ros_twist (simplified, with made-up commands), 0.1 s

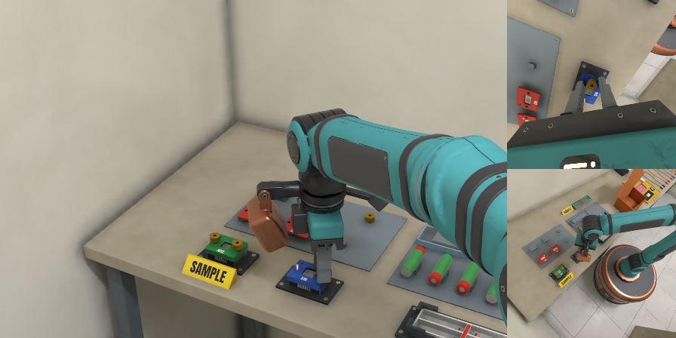R 566 31 44, 0 0 -100, -98 19 0, 27. Camera -350 348 806, 83 -20 -51, -25 -97 -4

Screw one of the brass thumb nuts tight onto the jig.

twist: {linear: {x: 0.000, y: 0.000, z: 0.000}, angular: {x: 0.00, y: 0.00, z: -1.33}}
gripper: {position: 0.009}
